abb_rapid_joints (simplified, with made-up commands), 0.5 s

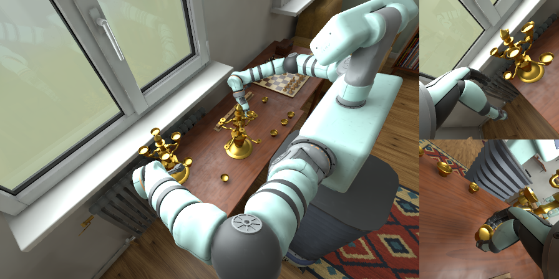R joints 67 39 -71 65 -104 106 32, 476 -155 71, 0 0 -100, -85 53 0, 30, tips 13 17 104, 20 58 105, 5 60 105. L joints 33 129 -45 118 119 -31 20, 414 475 314, 0 -1 -100, -100 0 0, 70, tips 12 2 105, 20 -80 105, 5 -80 105. Torso joints 258. Base. Camera 37 536 909, 46 -41 -79, -76 -64 -11
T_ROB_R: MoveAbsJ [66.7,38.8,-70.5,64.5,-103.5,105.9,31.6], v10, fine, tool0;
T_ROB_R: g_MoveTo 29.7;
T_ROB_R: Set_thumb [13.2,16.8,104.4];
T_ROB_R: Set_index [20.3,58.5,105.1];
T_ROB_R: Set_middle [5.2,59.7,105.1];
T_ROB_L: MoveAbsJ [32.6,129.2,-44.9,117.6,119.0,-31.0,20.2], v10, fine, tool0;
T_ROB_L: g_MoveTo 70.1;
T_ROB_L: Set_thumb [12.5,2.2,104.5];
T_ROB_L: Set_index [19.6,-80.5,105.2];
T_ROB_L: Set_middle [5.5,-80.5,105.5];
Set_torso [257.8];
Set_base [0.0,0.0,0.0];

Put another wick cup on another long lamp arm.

T_ROB_R: MoveAbsJ [75.0,33.9,-64.0,62.7,-101.4,105.8,52.4], v300, fine, tool0;
T_ROB_R: g_MoveTo 15.0;
T_ROB_R: Set_thumb [14.0,27.1,102.4];
T_ROB_R: Set_index [19.5,53.5,104.1];
T_ROB_R: Set_middle [5.2,54.7,103.1];
T_ROB_L: MoveAbsJ [32.6,129.2,-45.0,117.6,119.0,-31.0,20.1], v10, fine, tool0;
T_ROB_L: g_MoveTo 70.6;
T_ROB_L: Set_thumb [12.6,3.0,104.5];
T_ROB_L: Set_index [19.6,-80.7,105.1];
T_ROB_L: Set_middle [5.4,-80.7,105.4];
Set_base [0.1,0.0,0.0];
